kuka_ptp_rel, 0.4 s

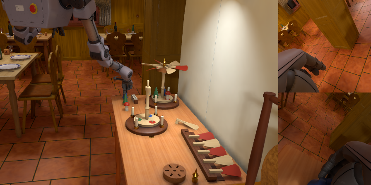R joints 25 -3 40 21 -32 -38, 562 -192 865, 0 0 -100, 91 41 0, 20, tips 15 29 124, 22 64 125, 5 64 125, -11 40 63, -27 38 56. L joints 29 27 96 27 -88 3, 593 425 1247, 0 0 -100, -100 0 0, 96, tips 15 12 123, 26 -105 124, 5 -106 125, -16 -106 122, -40 -102 103. Torso joints 797. Base. Camera -984 -980 1526, 86 37 -35, 41 -91 3

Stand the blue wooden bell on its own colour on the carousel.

R: PTP_REL {A1 -6.56, A2 1.10, A3 16.32, A4 -0.26, A5 -10.09, A6 0.34}
R: GRIP(4.8)
R: SET_ring({ring_x -0.1, ring_y 0.0, ring_z -2.9})
R: SET_little({little_x -0.1, little_y 1.0, little_z -3.1})
L: PTP_REL {A1 -0.07, A2 -0.05, A3 0.06, A4 -0.02, A5 0.00, A6 0.04}
